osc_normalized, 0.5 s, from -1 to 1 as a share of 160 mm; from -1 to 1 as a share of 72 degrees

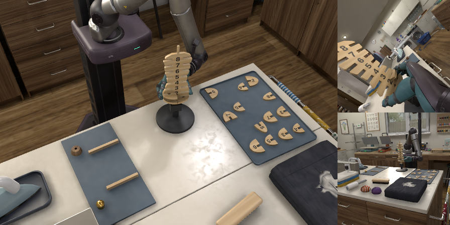R 493 83 1021, 92 -40 -2, -40 -92 5, 89, tips 16 -3 125, 21 102 125, 3 99 126, -12 100 121, -28 100 105. Base. Camera 1263 -399 1950, -57 33 -75, 49 87 1

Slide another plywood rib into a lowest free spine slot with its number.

[0.002, 0.007, 0.000, 0.000, 0.000, 0.000, -0.48, -0.005, 0.044, -0.011, -0.003, -0.025, 0.000, 0.000, -0.021, -0.001, 0.000, 0.000, 0.000, 0.000, 0.000, 0.000, 0.000, 0.000, 0.000]
